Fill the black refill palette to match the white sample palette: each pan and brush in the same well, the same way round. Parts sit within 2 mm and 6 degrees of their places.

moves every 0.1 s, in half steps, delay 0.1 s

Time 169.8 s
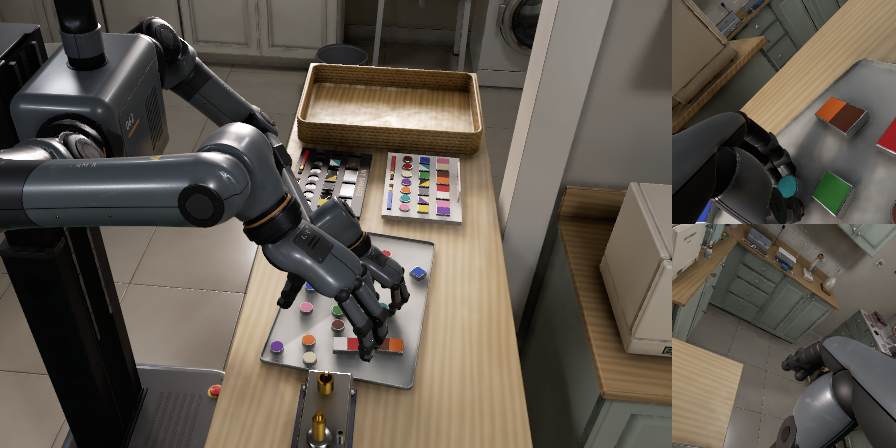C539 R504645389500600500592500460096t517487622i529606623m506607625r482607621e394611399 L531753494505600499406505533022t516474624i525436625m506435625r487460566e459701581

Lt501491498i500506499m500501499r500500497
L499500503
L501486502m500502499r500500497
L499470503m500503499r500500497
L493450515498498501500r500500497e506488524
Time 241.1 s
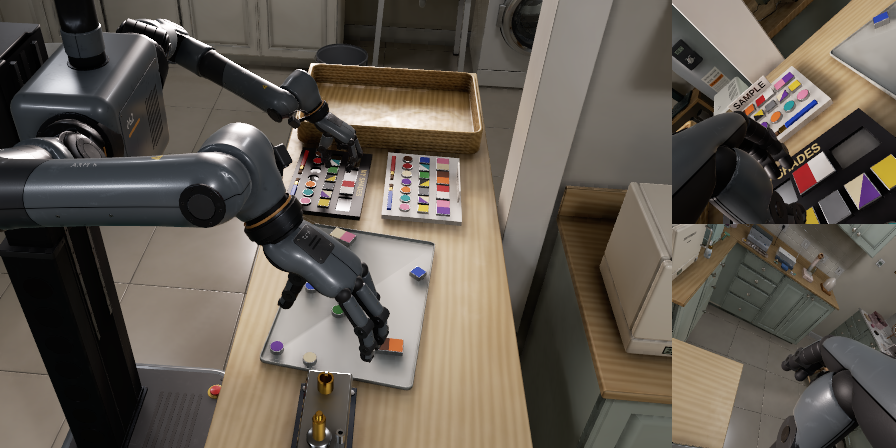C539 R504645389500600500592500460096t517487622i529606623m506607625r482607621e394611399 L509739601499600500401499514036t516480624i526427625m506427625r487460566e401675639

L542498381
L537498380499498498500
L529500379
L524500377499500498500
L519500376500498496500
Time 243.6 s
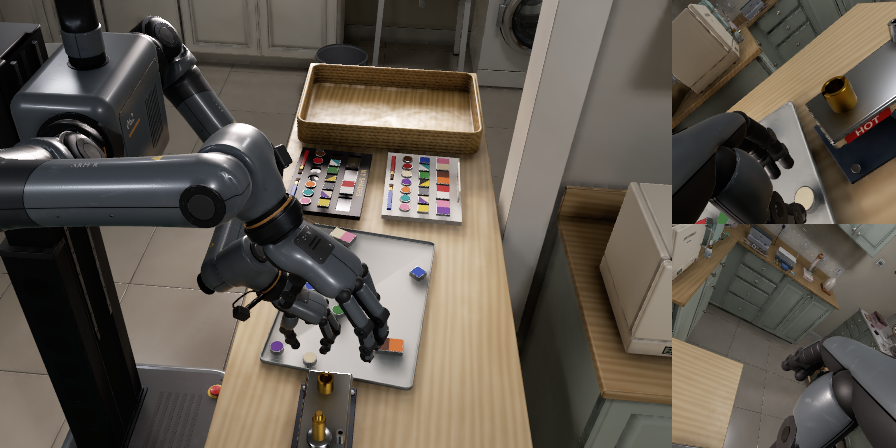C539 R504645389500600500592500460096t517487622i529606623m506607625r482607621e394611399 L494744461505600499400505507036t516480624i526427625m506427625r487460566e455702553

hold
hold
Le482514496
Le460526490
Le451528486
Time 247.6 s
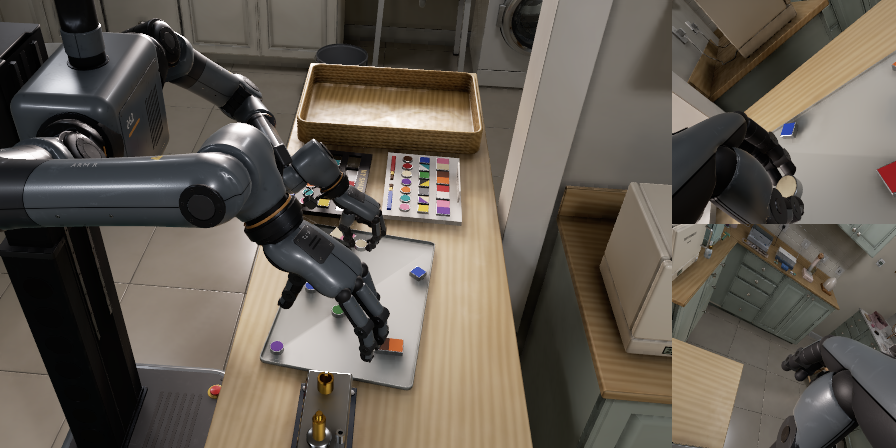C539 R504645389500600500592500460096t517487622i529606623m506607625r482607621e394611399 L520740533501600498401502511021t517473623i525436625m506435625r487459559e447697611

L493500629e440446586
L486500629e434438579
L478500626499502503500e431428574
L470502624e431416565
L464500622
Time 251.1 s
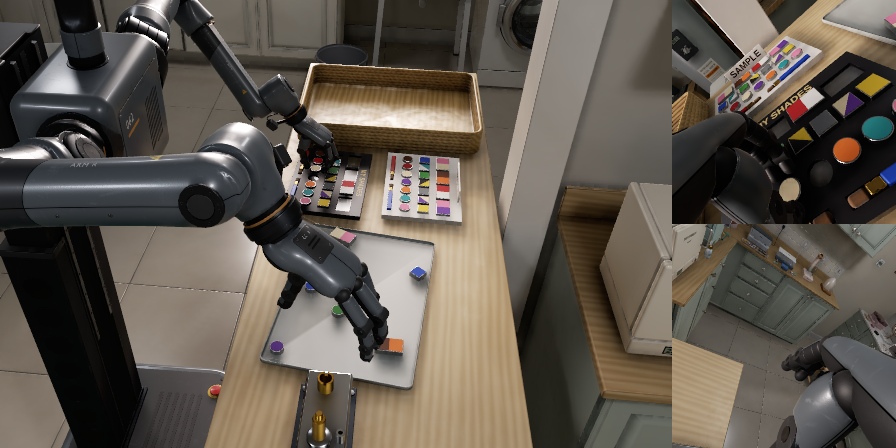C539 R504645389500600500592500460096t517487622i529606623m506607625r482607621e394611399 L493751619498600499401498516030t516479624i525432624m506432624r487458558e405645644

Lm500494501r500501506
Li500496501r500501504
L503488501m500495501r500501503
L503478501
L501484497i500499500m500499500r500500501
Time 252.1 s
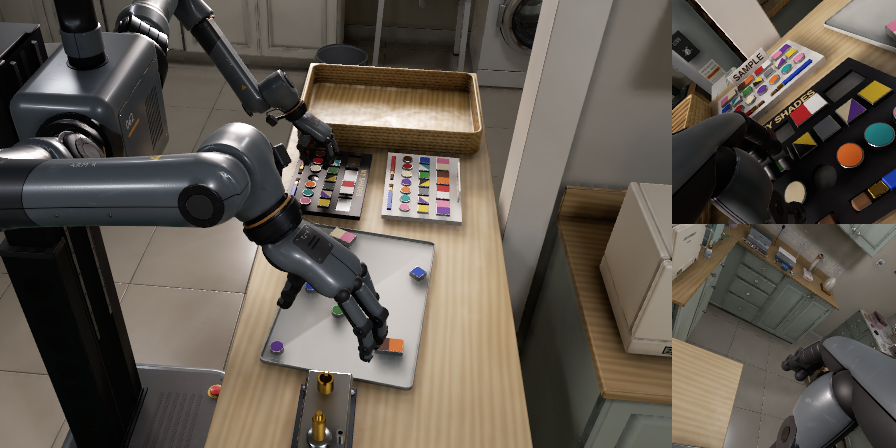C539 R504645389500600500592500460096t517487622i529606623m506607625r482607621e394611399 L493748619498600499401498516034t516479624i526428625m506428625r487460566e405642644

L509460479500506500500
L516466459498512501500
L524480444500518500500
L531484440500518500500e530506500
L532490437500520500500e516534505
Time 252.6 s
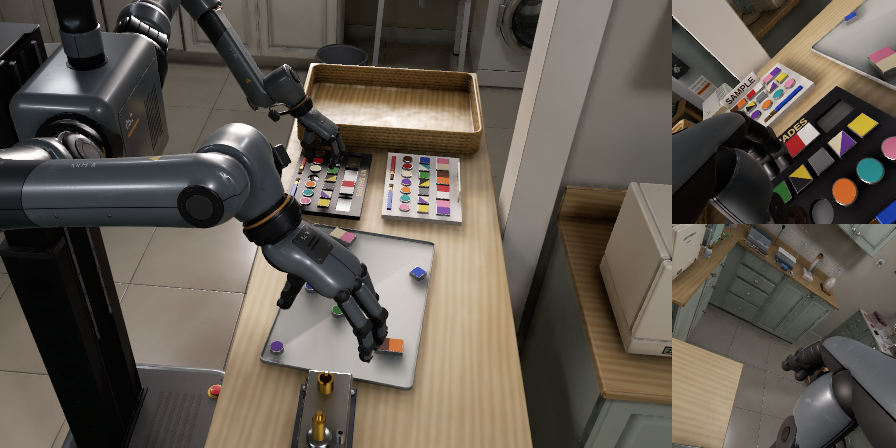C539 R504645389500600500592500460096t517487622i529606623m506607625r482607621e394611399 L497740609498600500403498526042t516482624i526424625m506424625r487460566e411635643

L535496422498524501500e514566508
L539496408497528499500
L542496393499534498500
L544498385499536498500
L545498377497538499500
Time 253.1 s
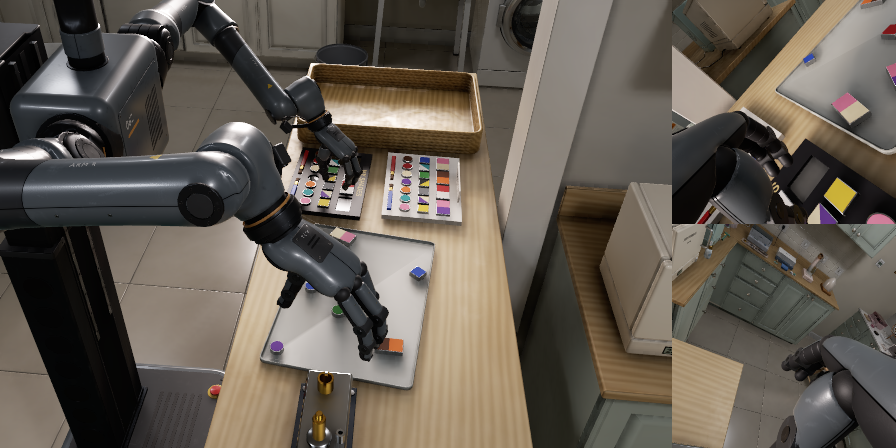C539 R504645390500600500592500460096t517487622i529606623m506607625r482607621e394611399 L507740585498600499413499550042t516482624i526424625m506424625r487460566e418652644

L545498377497538499500
L542496377499536498500
L537496377498536496500
L535496376498536496500
L533498377497536499500
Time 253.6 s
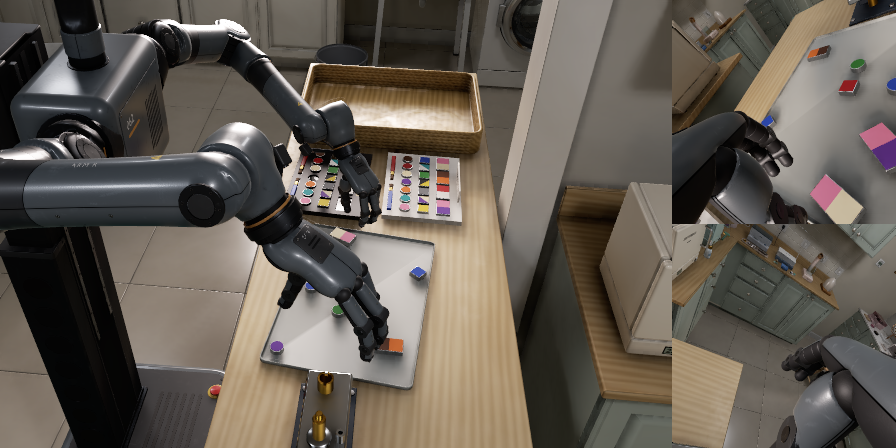C539 R504645389500600500592500460096t517487622i529606623m506607625r482607621e394611399 L519740551498600498437500577042t516482624i526424625m506424625r487460566e439672633

L532498375497536499500
L529498374496536497500
L525498375498536496500
L522498374498538496500
L521498372496538497500
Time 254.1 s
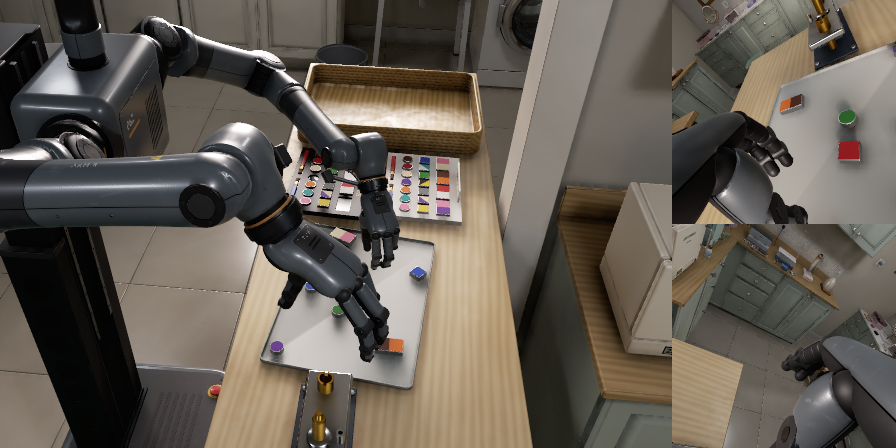C539 R504645389500600500592500460096t517487622i529606623m506607625r482607621e394611399 L527739516499600497467502594042t516482624i526424625m506424625r487460567e462681611

L519498373496536497500
L517498372498536496500
L515498373498536496500
L510502385499532498500
L507508405499526498500
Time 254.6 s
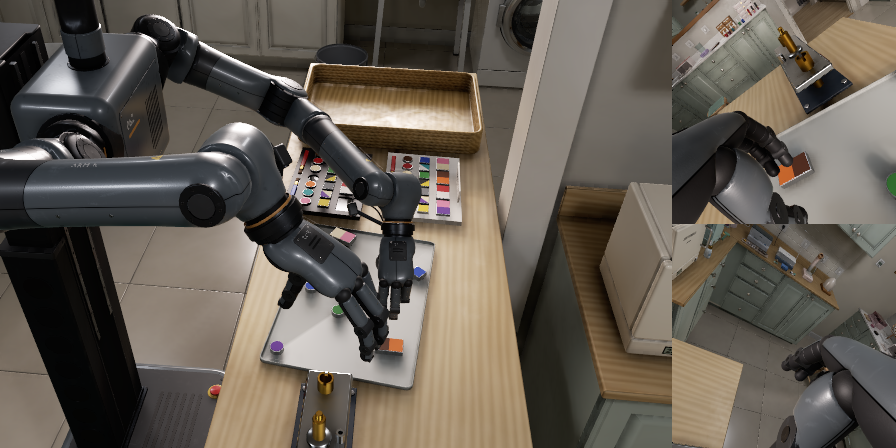C539 R504645389500600500592500460096t517487622i529606623m506607625r482607621e394611399 L532739481499600496502504600042t516482624i526424625m506424625r487460567e476680576

L504516441498516496500
L501524477499506498500
L504518498
hold
hold
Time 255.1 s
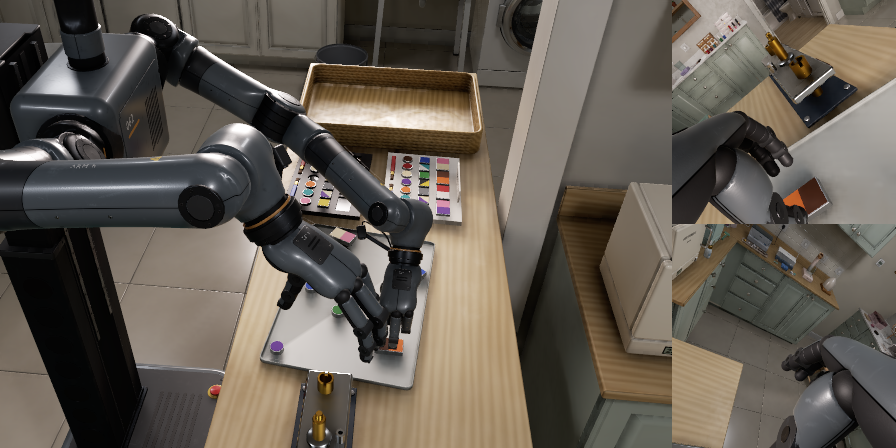C539 R504645389500600500592500460096t517487622i529606623m506607625r482607621e394611399 L532743470499600496513504599042t516482624i526424625m506424625r487460567e476677555

hold
hold
hold
hold
L504524503
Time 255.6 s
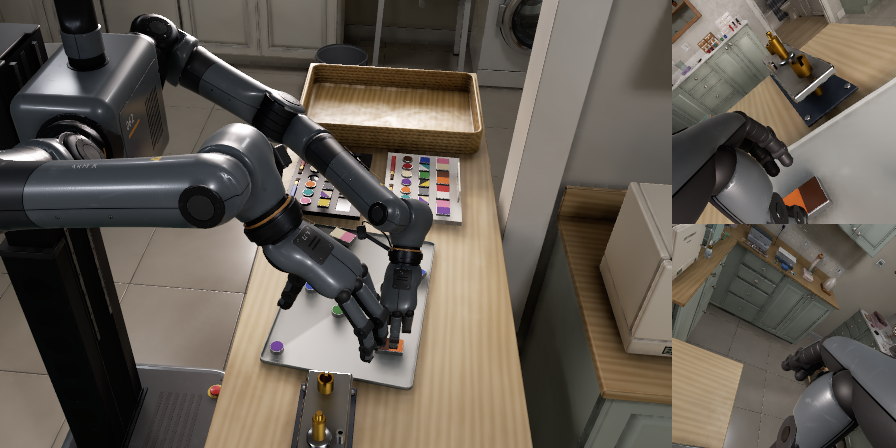C539 R504645389500600500592500460096t517487622i529606623m506607625r482607621e394611399 L532743470499600496512504599042t516482624i526424625m506424625r487460567e476677555

L505544502t500498500i500502500m500502500
L502546499500498500500t501495500i500503500
L501536497t500497500m500502500
L500522500t500495500i499506500m500505500
L500508500t500496500i499506500m500505500
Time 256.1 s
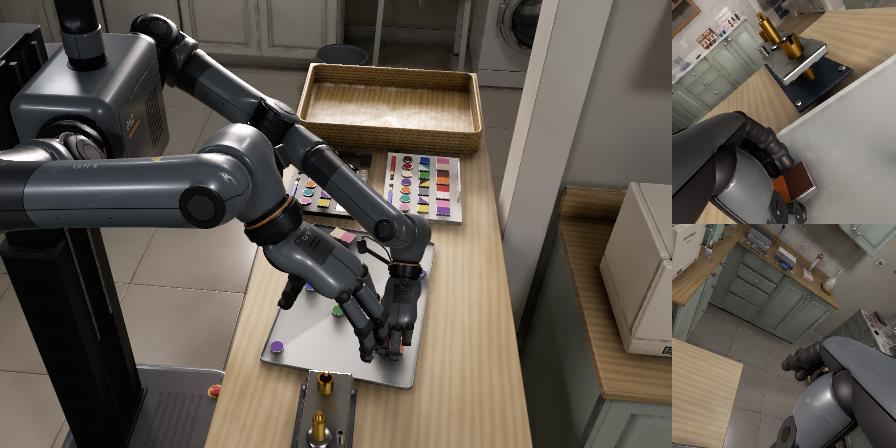C539 R504645389500600500592500460096t517487622i529606623m506607625r482607621e394611399 L533753470499600496511504599036t517479624i526426625m506426625r487460567e473678547

Li499506500m500505500
Lt500501500i500501500m500505500
Lt501497499i500503499m500501499
Lt501493499i500504499m500502499r500500497
Lm500501499
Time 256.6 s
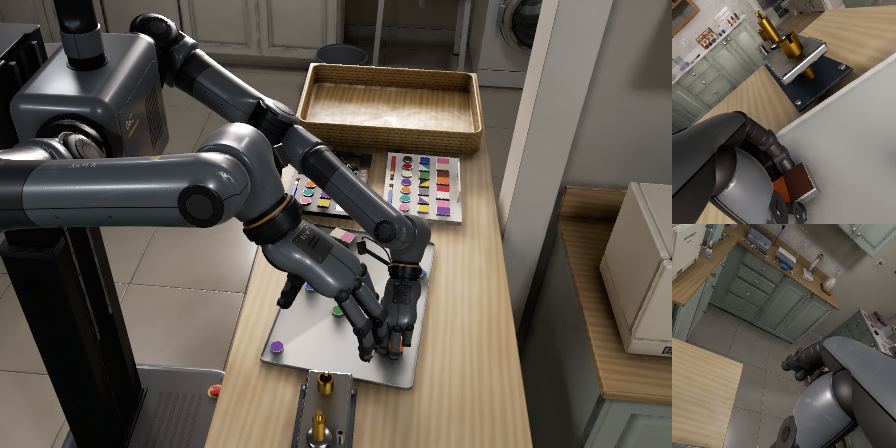C539 R504645389500600500592500460096t517487622i529606623m506607625r482607621e394611399 L533753470500600496511504599031t517479623i525431625m506431624r487460566e473677546

Lr500500497
L500502500t500493499i500504499r500500497
L500490500t500493499m500502499r500500497
L500472504499502498500r500500497e514498538
L500450521499506498500e520494562
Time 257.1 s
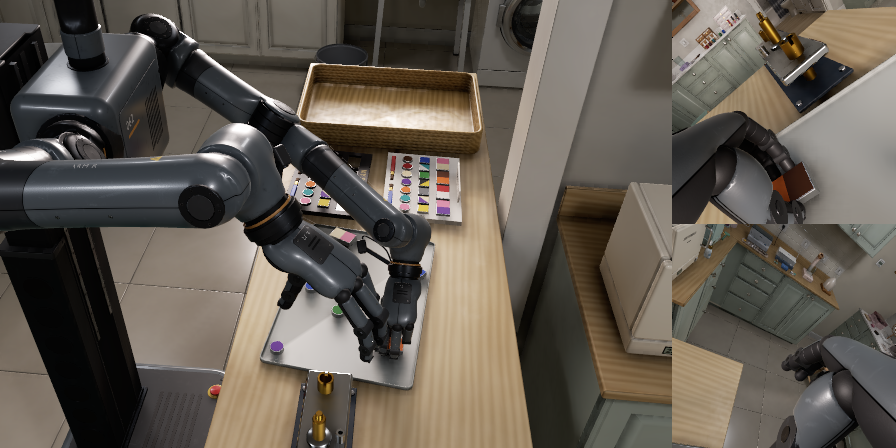C539 R504645389500600500592500460096t517487622i529606623m506607625r482607621e394611399 L533751470500600496512504599030t516478624i525431625m506430624r487460561e473677547

L495438541499512498500r500499498
L489452576502524499500
L488468607502534499500
L487486621502538499500t501493499r500499499
L486496624502538499500e499498581
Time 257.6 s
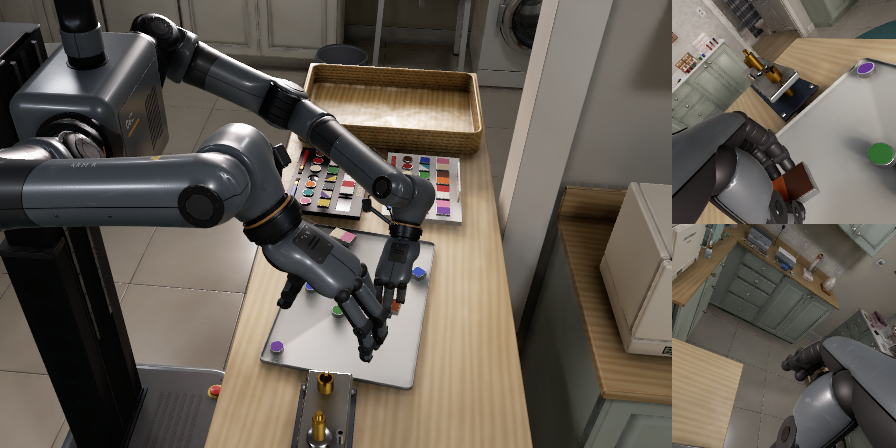C539 R504645389500600500592500460096t517487622i529606623m506607625r482607621e394611399 L531740489501600497532503595030t516478624i525431625m506430624r487459559e477677569

L485500622503538501500e496494571
L485500622503540501500e492492564
L485498622503540501500e491492558
L486500624503540501500e486488558
L486500624503540501500
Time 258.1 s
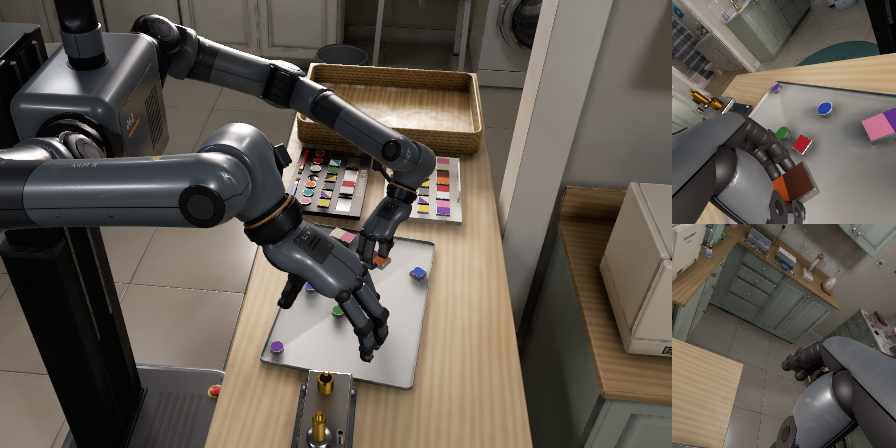C539 R504645389500600500592500460096t517487622i529606623m506607625r482607621e394611399 L527740522502600498563500577030t516478624i525431625m506430624r487458558e475676589

L486500624504540500500
L485500622504538500500
L485500622504538500500
L486500624503540501500e484478545
L486500624503540501500
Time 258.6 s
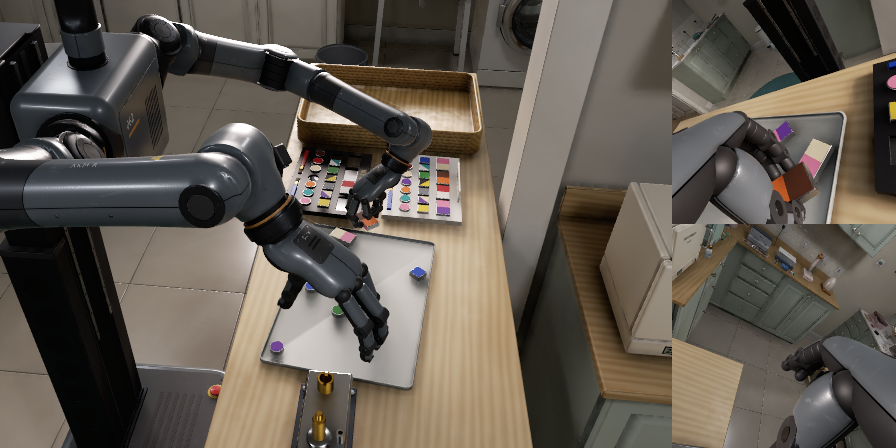C539 R504645389500600500592500460096t517487622i529606623m506607625r482607621e394611399 L523740556503600500587498550030t516478624i525431625m506430624r487458558e470673604

L488500623504540500500
L485500622504540500500
L485498622504538500500
L485500622504538500500
L486504624505540502500
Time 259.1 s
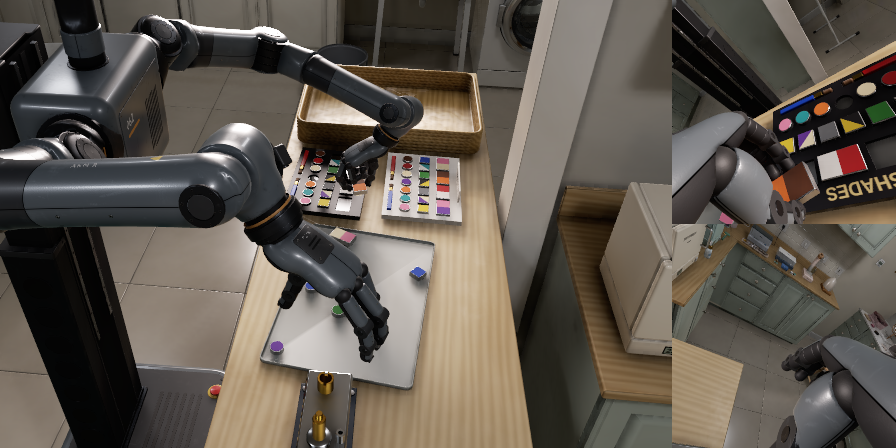C539 R504645389500600500592500460096t517487622i529606623m506607625r482607621e394611399 L519740589504600501599496515030t516478624i525431625m506430624r487458558e464668616

L486510620505538502500e478480530
L489524600503530501500
L492536573503522501500
L496538539503512501500
L500530512502504499500
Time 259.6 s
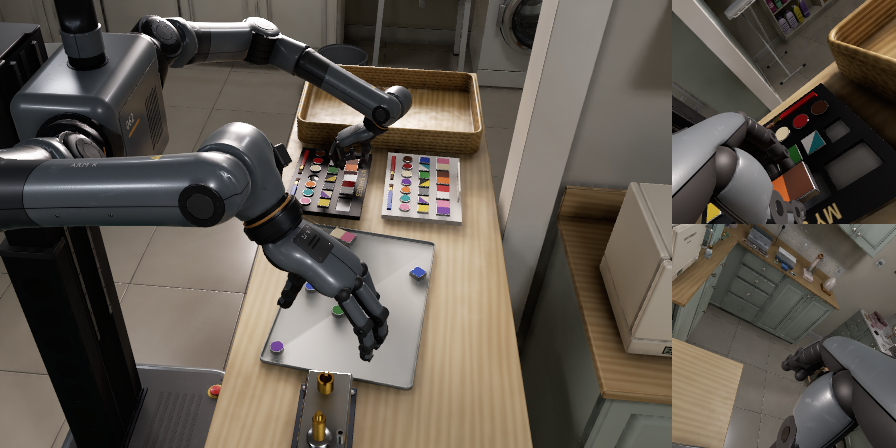C539 R504645390500600500592500460096t517487622i529606623m506607625r482607621e394611399 L516746616503600503599497487030t516478624i525431625m506430624r487458558e459666622

L500516500
hold
hold
L500500500
hold
L501502497
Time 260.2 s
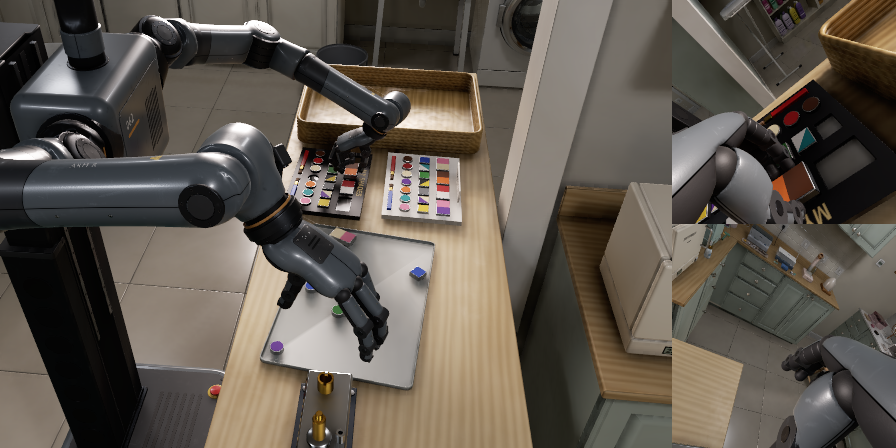C539 R504645389500600500592500460096t517487622i529606623m506607625r482607621e394611399 L516749616504600503599497486030t516478624i526431625m506430624r487458558e459668622

L501504497502498499500
L499506498
L497506499500498500500
L496504497
L496502497t502494499i500503499m500502500
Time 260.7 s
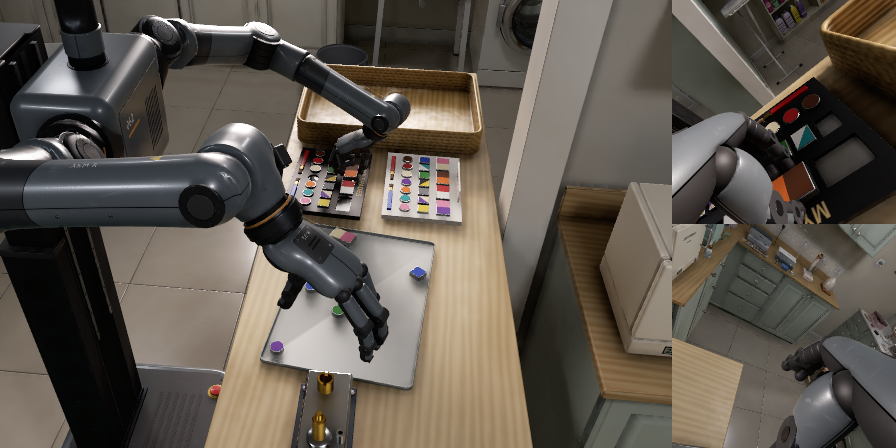C539 R504645389500600500592500460096t517487622i529606623m506607625r482607621e394611399 L516750616504600504599497487030t516478624i526431625m506430624r487458558e459668621

L497502499496500500500t501498500i500501500m500501500
L498502501494500501500t500501500i500499500m500499500
L499502503496500500500t499501500i500499500m500498500
Lt499502500i500497500m500497500
Lt500502500i500497500m500497500
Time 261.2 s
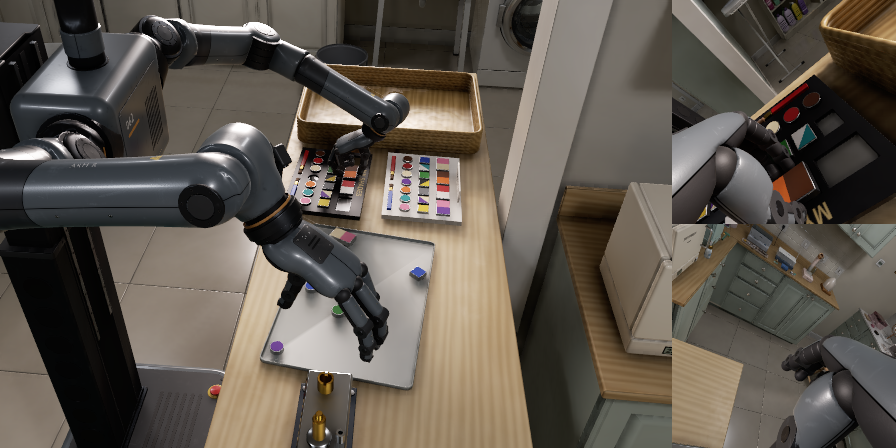C539 R504645389500600500592500460096t517487622i529606623m506607625r482607621e394611399 L516751615504600501599497487033t517479624i526431625m506429624r487458558e459668621

Lt500503500i500495500m500497500
Lt500502500m500497500
L500502500i500495501m500497500
hold
L498500501m500497501
L498490501
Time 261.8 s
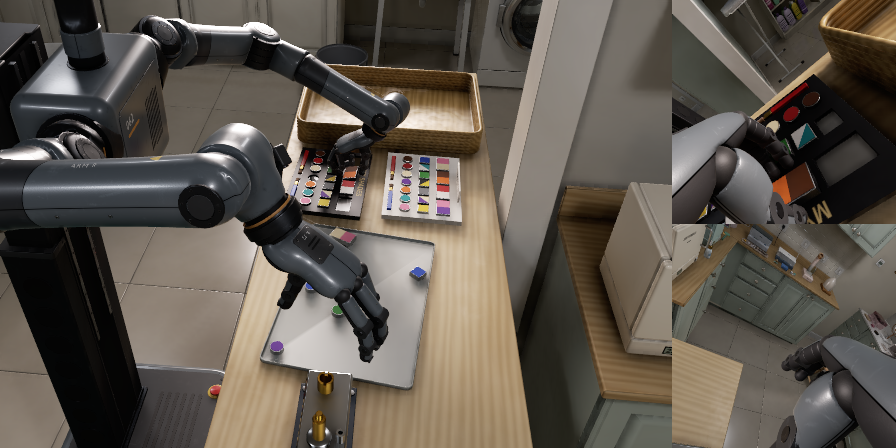C539 R504645389500600500592500460096t517487622i529606623m506607625r482607621e394611399 L516751615504600501599497487039t516482624i526427625m506426624r487458558e459668621

L498480501
L500484500m500501500r500500501
L500494500r500501505
Lt500499500i500501500r500502506
Lr500501505
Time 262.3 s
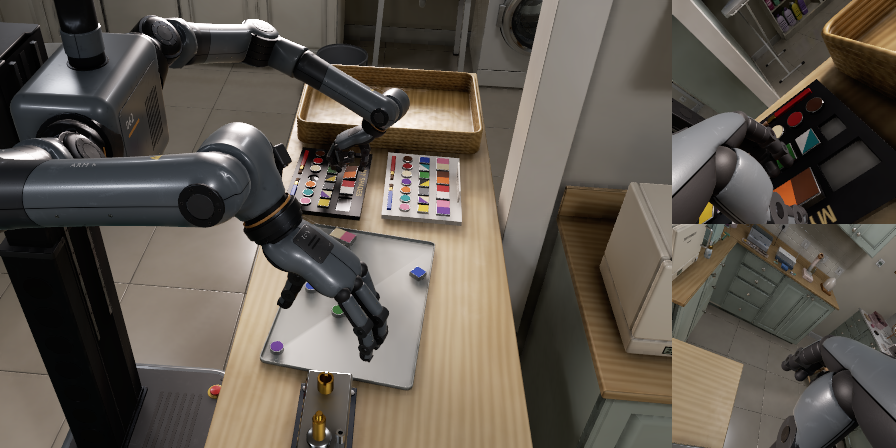C539 R504645389500600500592500460096t517487622i529606623m506607625r482607621e394611399 L516748616504600501599496487041t516482624i526424625m506425625r487458560e458667623

Lr500500504
L500496500
L500494500r500500502
L497496499499500503500
L494500501498502505500
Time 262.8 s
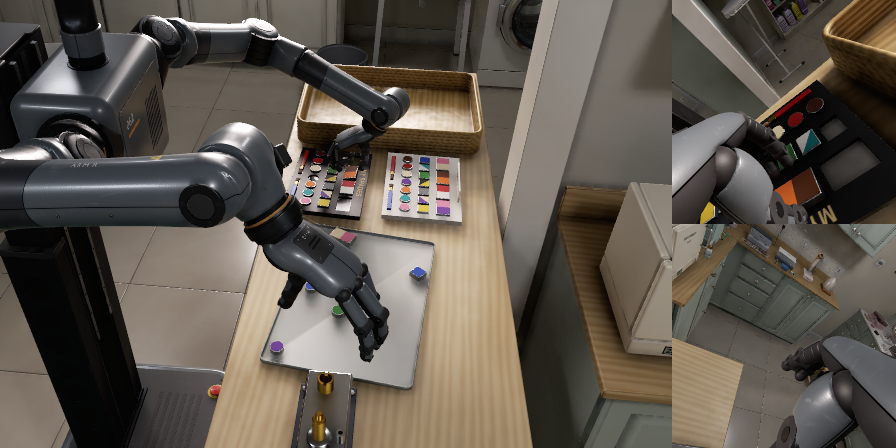C539 R504645389500600500592500460096t517487622i529606623m506607625r482607621e394611399 L516747616504600501599496488039t516481624i526425625m506425624r487459566e458667623

L495504503498502505500
L496508502
L497508499
L495508498
L493508499
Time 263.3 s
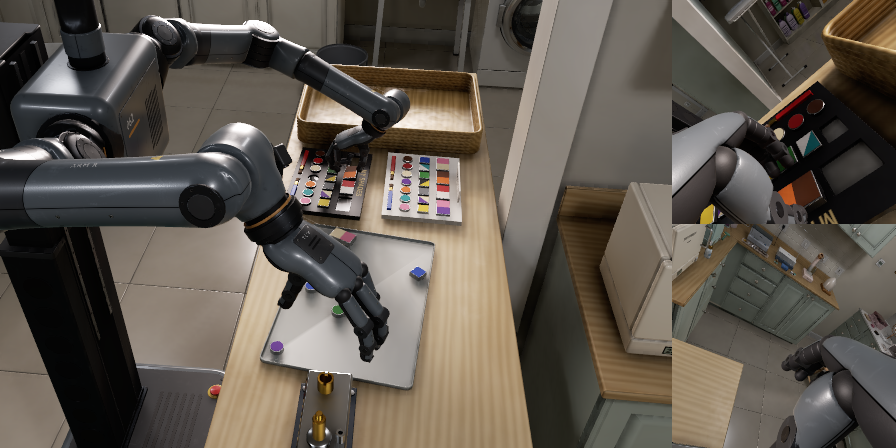C539 R504645389500600500592500460096t517487622i529606623m506607625r482607621e394611399 L515748616500600500599499487039t516481624i526425625m506425624r487460567e459668622

L494506501
L496504502
L498502501i500498500
L498494501
L502482499i500498499
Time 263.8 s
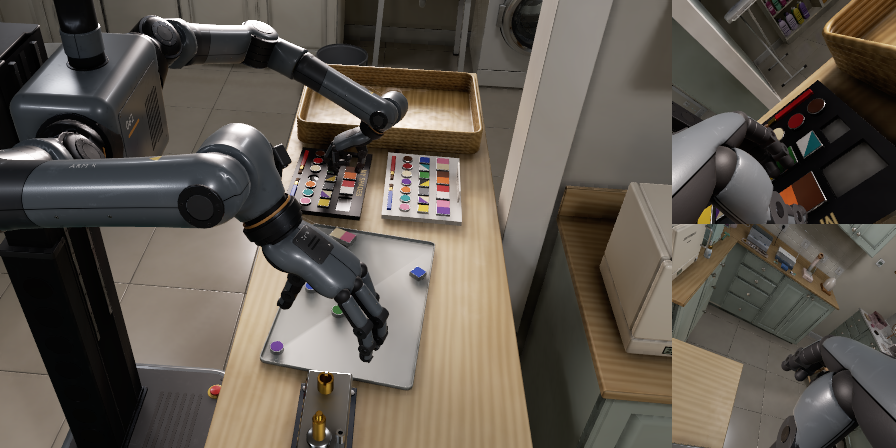C539 R504645389500600500592500460096t517487622i529606623m506607625r482607621e394611399 L513749616501600500599499487039t516481624i526427625m506425624r487460567e458668623

L519474492
L533474484
L525484487
Li500500501
hold
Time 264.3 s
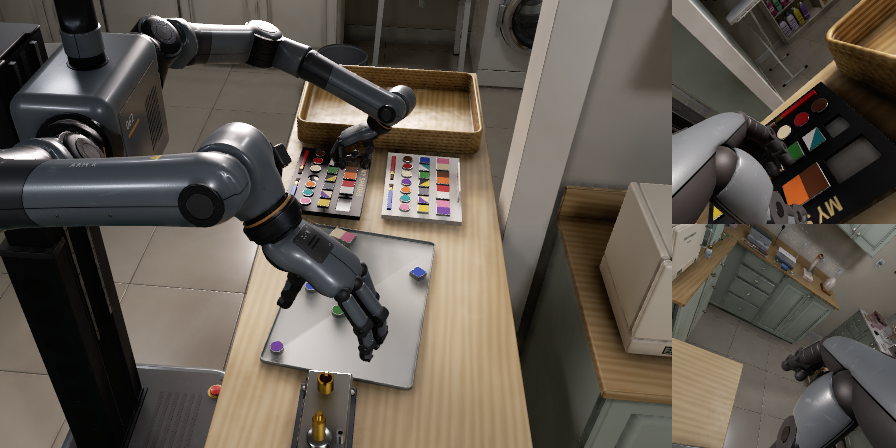C539 R504645389500600500592500460096t517487622i529606623m506607625r482607621e394611399 L518744613500600500599500487040t516481624i526425624m506425624r487460567e461667620

hold
hold
hold
L496486480500496500500t500501500i500499500m500499500e505482504
L490474457500488500500e502472508
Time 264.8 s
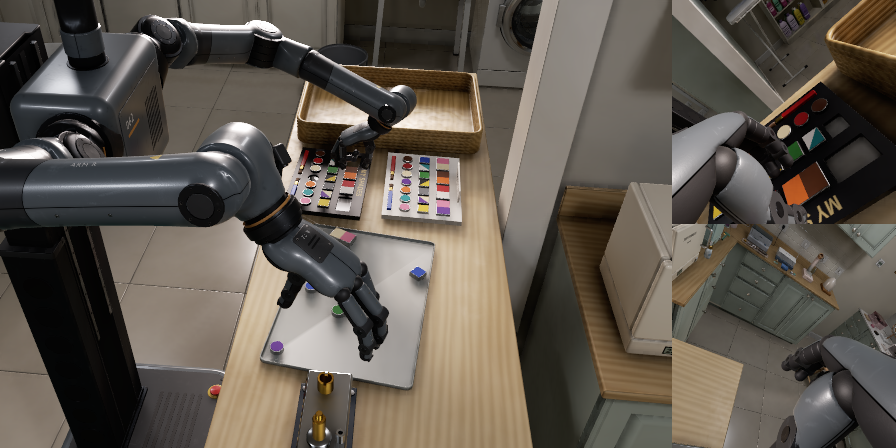C539 R504645389500600500592500460096t517487622i529606623m506607625r482607621e394611399 L518744614501600500599499487040t516481624i526425625m506425624r487460567e461667620

L480476426500480500500e501480506
L471486397499474503500m500499500
L469494385497470504500
L472500383497470504500
L471500381499470503500
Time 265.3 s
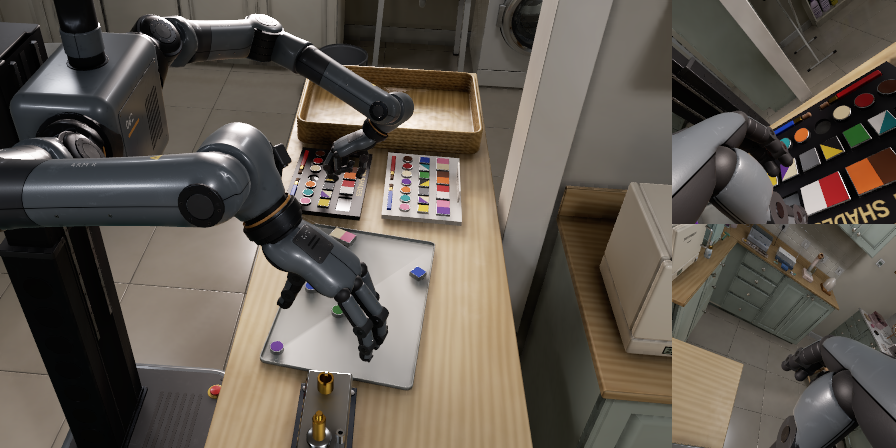C539 R504645389500600500592500460096t517487622i529606623m506607625r482607621e394611399 L512739592500600500600500506042t516482624i526424625m506424625r487460567e461664621

L470500382499468503500e508512486
L470500382496468502500e510510485
L470500382496470502500
L469500380497470504500
L471502384499470503500
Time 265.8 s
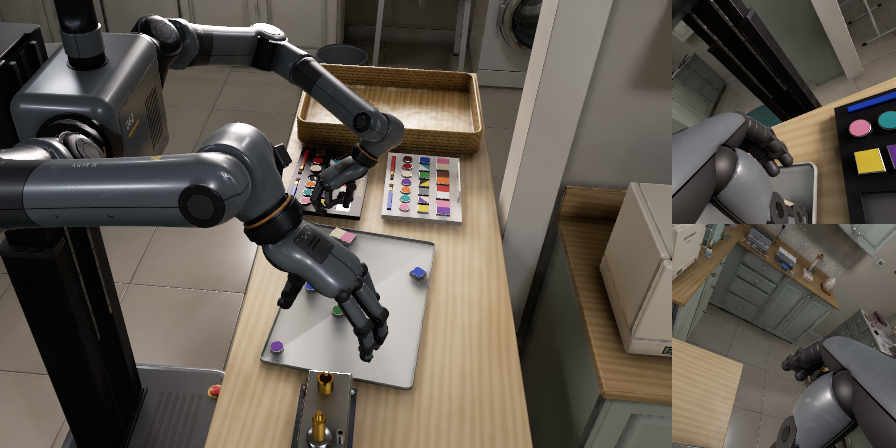C539 R504645389500600500592500460096t517487622i529606623m506607625r482607621e394611399 L504740559498600499594502534042t516482624i526424625m506424625r487460567e464668617

L474506398498472501500
L480512418498478501500
L487518452498488501500
L495524482
L499518498497498499500
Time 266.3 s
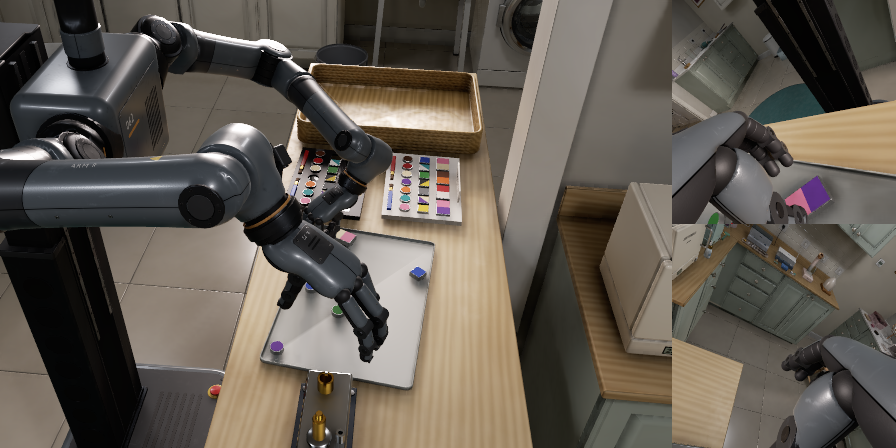C539 R504645389500600500592500460096t517487622i529606623m506607625r482607621e394611399 L498742535497600499584504553042t516482624i526424625m506424625r487460567e466674610

L500506500
hold
hold
L500520500
L502540499501498502500t501498500i500502500m500502500
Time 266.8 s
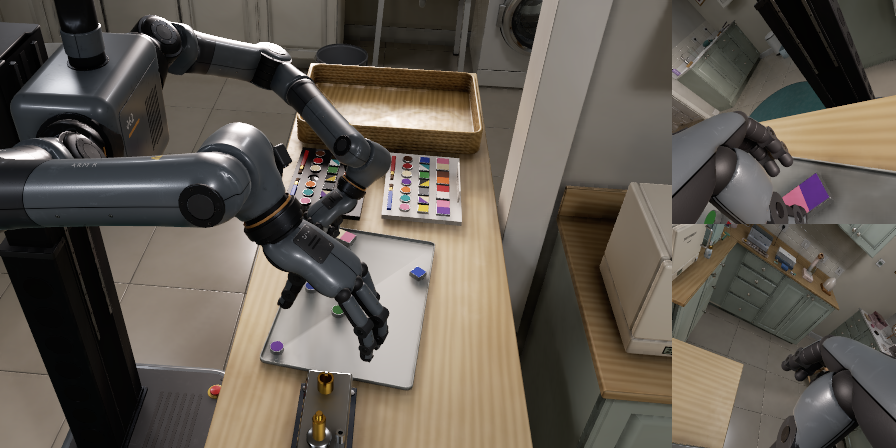C539 R504645389500600500592500460096t517487622i529606623m506607625r482607621e394611399 L498744535497600497584504554042t516482624i526424625m506424625r487460567e466675610

L502542499t501495499i500503499r500500499
L502532499t500497500i500503500r500501500
L500520500t500495500i499505500m500505500r500501500
L498508501r500500501
Lt500496500i499506500m500505500
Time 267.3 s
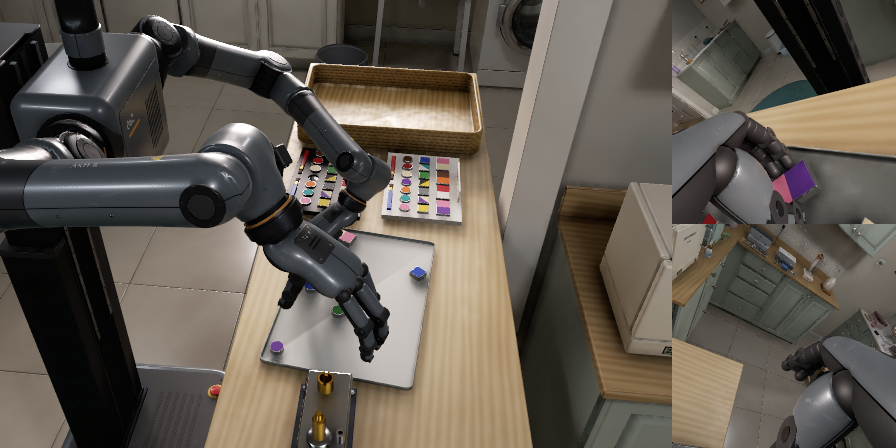C539 R504645389500600500592500460096t517487622i529606623m506607625r482607621e394611399 L498753535496600498583505555035t517478624i526427625m506427625r487460567e466679607

Lt500500499i500501500m500501500
Lt501496499i500502499m500501499r500500499
Lt501493499i500503499m500502499r500500497
hold
Lr500500497
L500500500m500503500r500500497
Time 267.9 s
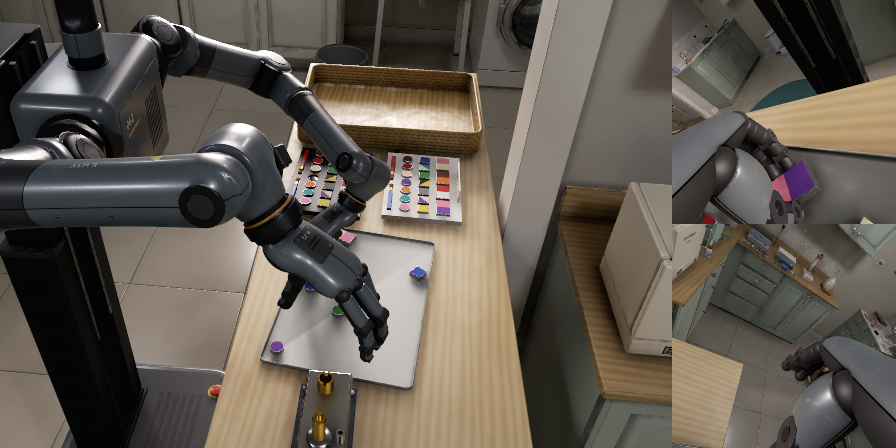C539 R504645389500600500592500460096t517487622i529606623m506607625r482607621e394611399 L498753535496600498583504555031t517477623i526430625m506430624r487460565e465679607

L500486500r500500497
L501470502500498500500i500504499m500503499r500500497
L502448508500488500500
L505436518500474500500t501493499r500499498
L507450530501458502500
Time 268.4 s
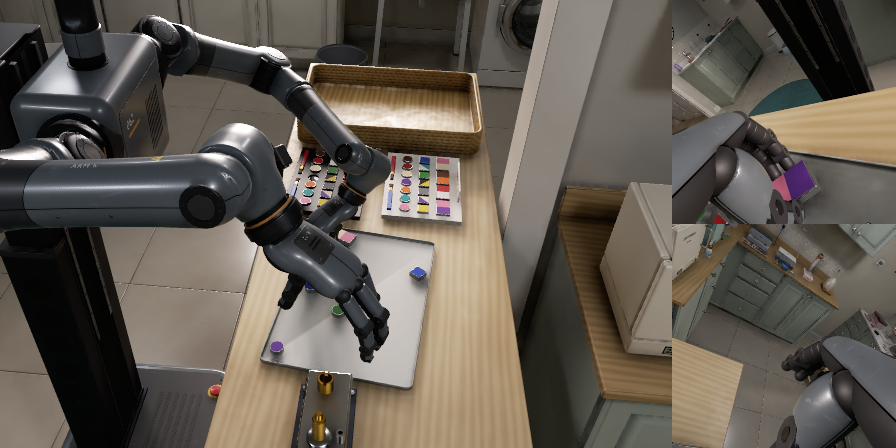C539 R504645389500600500592500460096t517487622i529606623m506607625r482607621e394611399 L498747535496600498581504558030t517477624i526430624m506430624r487460560e465677610

L509474541501444502500
L511490544501438502500r500499498
L511496544501438502500
L511500544501438502500
L511500544501438502500e452468545
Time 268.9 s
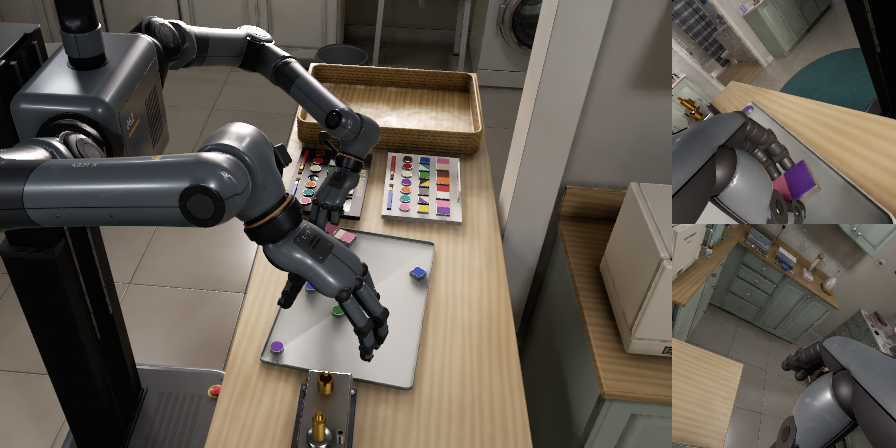C539 R504645390500600500592500460096t517487622i529606623m506607625r482607621e394611399 L501739546496600498543504590030t517477624i526430624m506430624r487458558e453671625

L512500543503438501500
L511500544503438501500
L511500544501438502500
L510500543501438502500
L511500542503438501500
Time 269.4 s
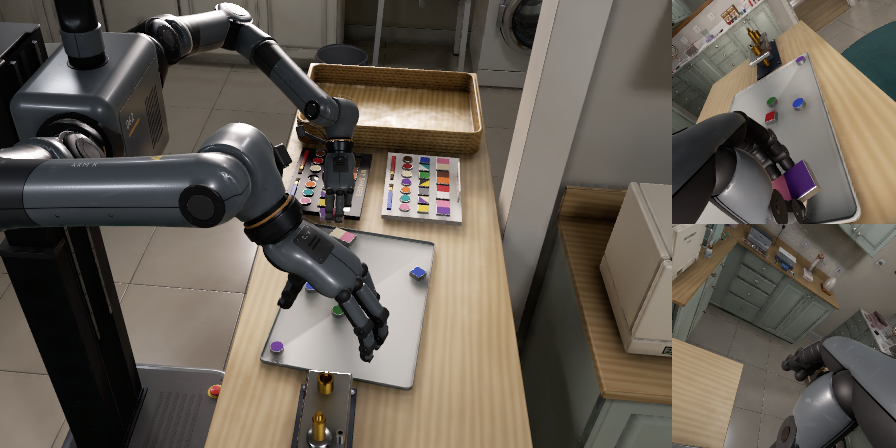C539 R504645389500600500592500460096t517487622i529606623m506607625r482607621e394611399 L504739558496600498484502599030t517477624i526430624m506430624r487458558e440662636

L511502544503438501500
L511502544501436502500
L510500543501436502500
L510498543503438501500
L511500544503438501500
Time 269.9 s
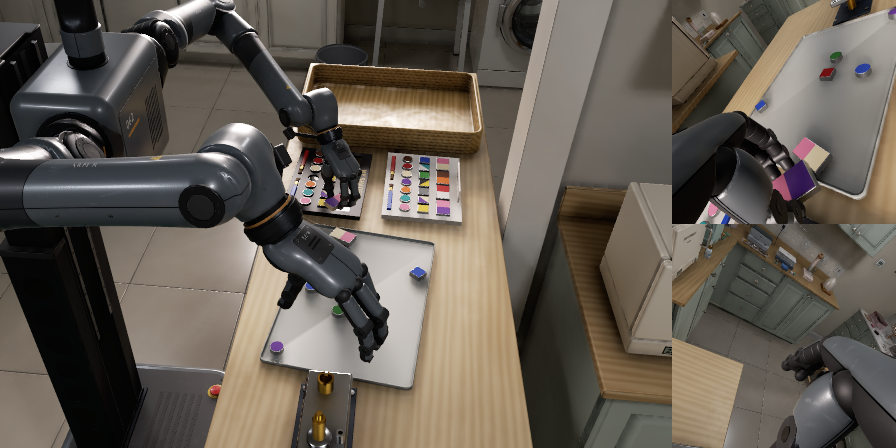C539 R504645389500600500592500460096t517487622i529606623m506607625r482607621e394611399 L507739570496600497431499572030t517477624i526430624m506430624r487458558e430655641

L512504543501436502500
L512508543503438501500
L510524540503446501500
L507538530503458501500
L505542518503476501500
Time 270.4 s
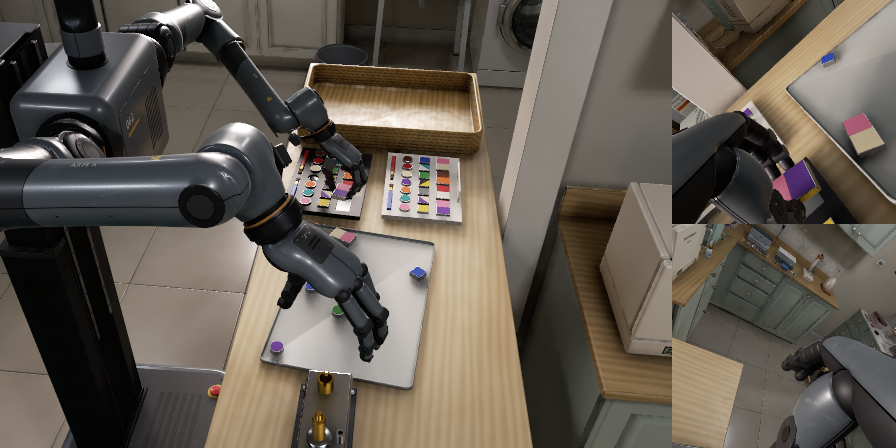C539 R504645389500600500592500460096t517487622i529606623m506607625r482607621e394611399 L510742581496600496403497525030t517477624i526430624m506430624r487458558e421662642

L503534505
L500520500500498500500
hold
hold
hold
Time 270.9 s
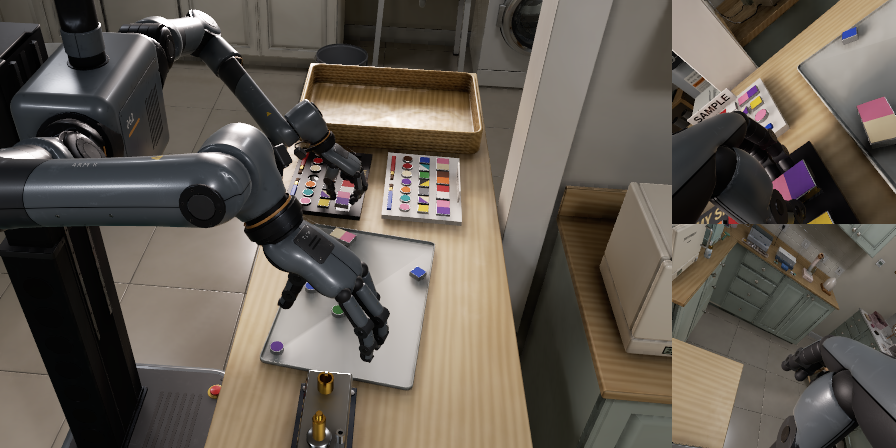C539 R504645389500600500592500460096t517487622i529606623m506607625r482607621e394611399 L511749583496600496401497514030t517477624i526430624m506430624r487458558e420670640

L501504502502502499500
L501508502502504499500
L501508502
L504506503
L504504503
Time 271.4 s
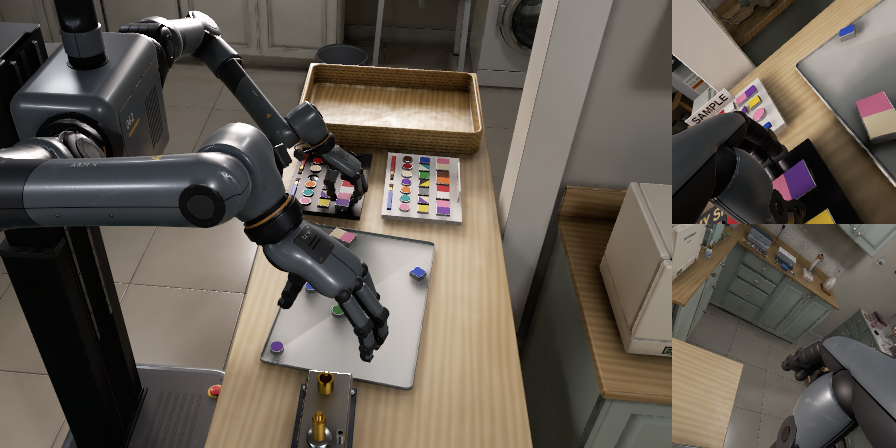C539 R504645389500600500592500460096t517487622i529606623m506607625r482607621e394611399 L511750583496600497401497516030t517477624i526430624m506430624r487458558e420670640

L504502503t500495499i500502500m500502500
L504502500504500500500t500498500i500501500m500501500
L502502499507500501500t500501500i500499500m500499500
L501502497504500500500t500501500i500499500m500499500
Lt500502500i500498500m500498500
